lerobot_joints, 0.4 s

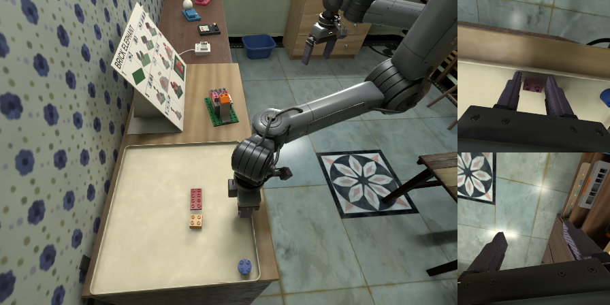R joints 15 -9 -31 78 7 -95 25, 463 7 127, 0 0 -100, 0 100 0, 94. L joints 4 -13 81 96 43 -81 -58, 78 535 30, 0 0 -100, -91 42 0, 40. Torso joints 657. Base. Camera -139 708 609, 54 -29 -79, -45 -89 3
{"right_j1.pos": 15.1, "right_j2.pos": -8.7, "right_j3.pos": -31.3, "right_j4.pos": 77.7, "right_j5.pos": 6.9, "right_j6.pos": -95.1, "right_j7.pos": 25.5, "right_grip.pos": 100, "left_j1.pos": 4.1, "left_j2.pos": -13.3, "left_j3.pos": 80.6, "left_j4.pos": 95.9, "left_j5.pos": 42.9, "left_j6.pos": -81.3, "left_j7.pos": -58.0, "left_grip.pos": 43, "t1.pos": 656.8, "forward.pos": 0.0, "left.pos": 0.0, "turn_left.pos": 0.0}

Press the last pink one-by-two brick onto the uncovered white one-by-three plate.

{"right_j1.pos": 15.1, "right_j2.pos": -8.7, "right_j3.pos": -31.3, "right_j4.pos": 77.7, "right_j5.pos": 6.9, "right_j6.pos": -95.1, "right_j7.pos": 25.5, "right_grip.pos": 100, "left_j1.pos": 5.2, "left_j2.pos": -13.2, "left_j3.pos": 82.0, "left_j4.pos": 94.6, "left_j5.pos": 41.8, "left_j6.pos": -79.7, "left_j7.pos": -58.1, "left_grip.pos": 0, "t1.pos": 656.8, "forward.pos": 0.1, "left.pos": -0.2, "turn_left.pos": 0.0}
